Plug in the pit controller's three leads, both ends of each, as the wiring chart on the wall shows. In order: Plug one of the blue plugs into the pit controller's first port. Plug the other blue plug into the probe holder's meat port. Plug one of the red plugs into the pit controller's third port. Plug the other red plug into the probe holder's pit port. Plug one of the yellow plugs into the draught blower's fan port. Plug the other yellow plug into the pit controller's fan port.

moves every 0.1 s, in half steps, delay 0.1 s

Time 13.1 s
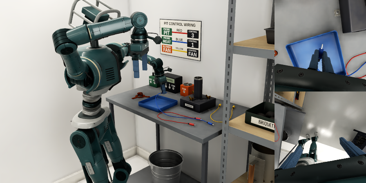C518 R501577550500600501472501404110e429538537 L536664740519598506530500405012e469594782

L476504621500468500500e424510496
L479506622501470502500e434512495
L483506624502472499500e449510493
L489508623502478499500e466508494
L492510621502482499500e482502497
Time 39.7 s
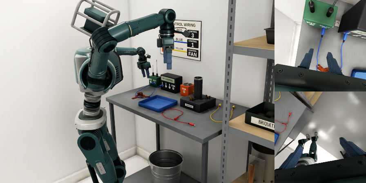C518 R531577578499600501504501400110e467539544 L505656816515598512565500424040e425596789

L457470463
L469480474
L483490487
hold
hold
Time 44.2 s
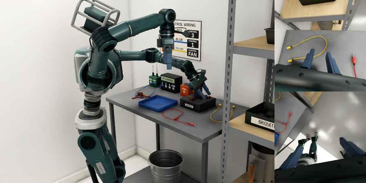C518 R531577578499600501504501400110e467538544 L594650662551584482426533442034e518597729

L395576432496472553500e502534436
L406564444500478544500e498530445
L445544470501488525500
L480530489
L500516500
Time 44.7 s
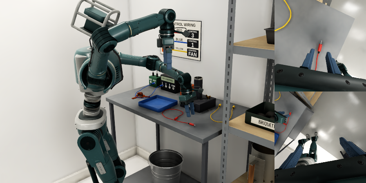C518 R531577578499600501504501400110e467539544 L570670646515598487435500424034e518605714

L503504501500500500500
hold
hold
hold
hold
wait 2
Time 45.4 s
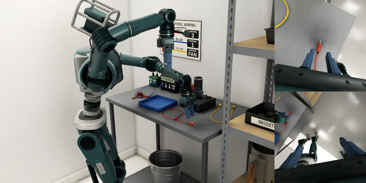C518 R531577578499600501504501400110e467539544 L570672646515598487435499424034e518606713

L501500502
hold
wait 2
L505526497500502500500
L511552496
L509558495500502500500
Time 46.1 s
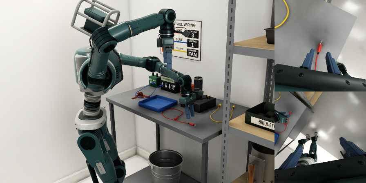C518 R531577578500600501504501400110e467539544 L570674646515598487434500425034e518607713

L503546498
L500526500
hold
hold
L500500500500500500466
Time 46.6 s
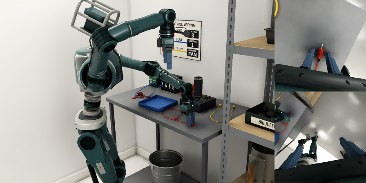C518 R531577578499600501504501400110e467539544 L571684646515598487434500425034e517612709

hold
hold
hold
hold
hold
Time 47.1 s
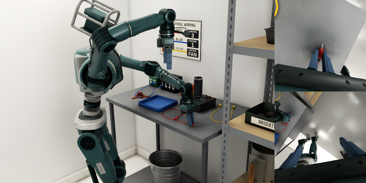C518 R531577578499600501504501400110e467539544 L571684646515598487434500425012e517612709

hold
hold
L497474506502500499500
L490448518502498499500
L475432545500492500500e509460571
L461430572500486500500
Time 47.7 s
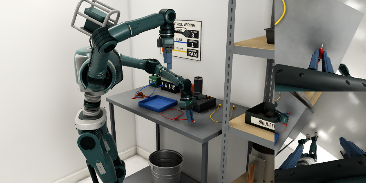C518 R531577578499600501504501400110e467539544 L570676648516598487435501424012e517610713

L454438595500476500500
L451454606501468502500
L450468613501462502500e467478610
L451476617501460502500e457478609
L453484618501458502500e449486602
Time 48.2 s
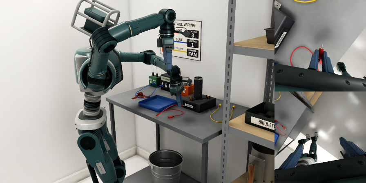C518 R531577578499600501504501400110e467539544 L557663675519598492457501410012e513601742

L456488619501458502500e442488595
L460494621501458502500
L464498624500458500500
L465500623500458500500
L468504623500458500500
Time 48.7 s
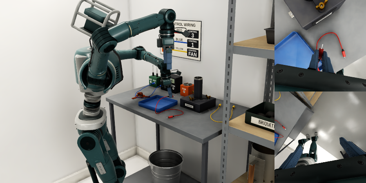C518 R531577578499600501504501400110e467539544 L546660707521598499495500400012e496598768

L473508623501460502500e417488560
L477510623501460502500
L481510621500460500500
L483512621500458500500
L487516624500458500500
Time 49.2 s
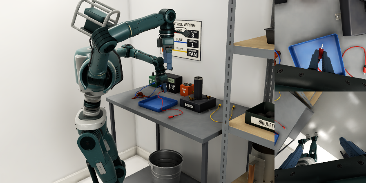C518 R531577578499600501504501400110e467539544 L539663741519598507533500406012e474596784

L491520623500460500500
L497522620500466500500
L503522619500470500500
L512524607500480500500
L518524589502488499500e504498500
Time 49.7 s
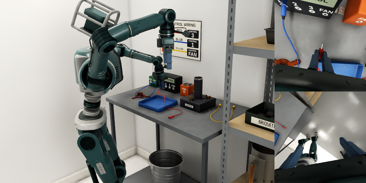C518 R531577578500600501504501400110e467539544 L537668774516598512562500422012e460596788

L520520565
L523514542
L512510521
L506504506500500500500
hold
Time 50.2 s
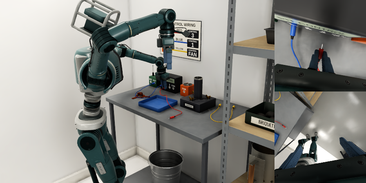C518 R531577578499600501504501400110e466539544 L541672788515598513565500424012e462596788

hold
hold
hold
hold
hold
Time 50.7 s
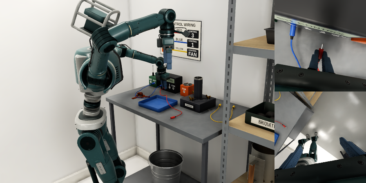C518 R531577578499600501504501400110e467539544 L542672787515598513565500424012e462596788

hold
hold
L502504508
L506510515
L509512516498500501500
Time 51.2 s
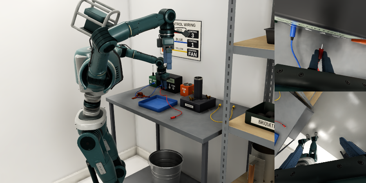C518 R531577578499600501504501400110e467539544 L542673788515598513565500424012e463596788

L512510516
L512506516
L513504513
L513502513
L512502512
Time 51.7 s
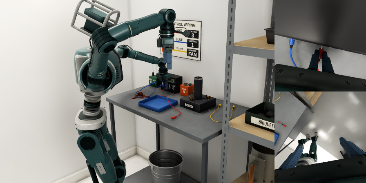C518 R531577578499600501504501400110e467539544 L545675793515598513565500424012e466598787

L511500507
L511500507
L513500511
L513502511
hold
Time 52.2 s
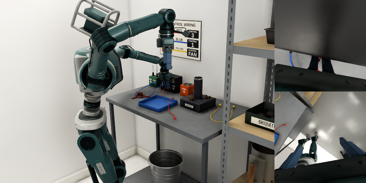C518 R531577578500600501504501400110e466539544 L548675795514598512565500424012e468598786

L508502505
hold
hold
hold
L512502509
L516502511
